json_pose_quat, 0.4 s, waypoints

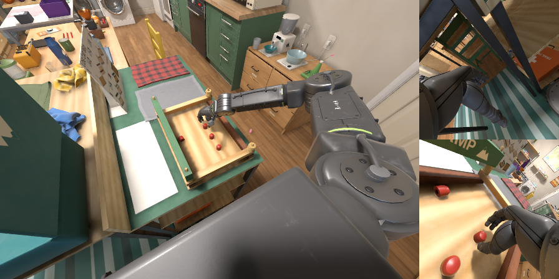R 548 -239 874, 3 1 -100, 94 33 3, 37, tips 13 14 105, 20 64 106, 5 64 106, -8 34 55, -18 33 50. L 141 320 720, 0 0 -100, -100 0 0, 81, tips 13 10 103, 18 -89 104, 3 -90 105, -11 -90 102, -24 -88 86. Base. Camera 115 -33 1434, 50 -26 -83, -47 -88 0
{"right": {"position": [0.548, -0.239, 0.874], "rotation": [0.010, 0.577, 0.817, 0.013], "gripper": 0.037, "thumb": [0.013, 0.014, 0.105], "index": [0.020, 0.064, 0.106], "middle": [0.005, 0.064, 0.106], "ring": [-0.008, 0.034, 0.055], "little": [-0.018, 0.033, 0.050]}, "left": {"position": [0.141, 0.320, 0.720], "rotation": [0.000, 0.707, -0.707, -0.001], "gripper": 0.081, "thumb": [0.013, 0.010, 0.103], "index": [0.018, -0.089, 0.104], "middle": [0.003, -0.090, 0.105], "ring": [-0.011, -0.090, 0.102], "little": [-0.024, -0.088, 0.086]}, "base": [0.000, 0.000, 0.000]}

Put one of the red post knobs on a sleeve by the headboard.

{"right": {"position": [0.549, -0.240, 0.854]}}
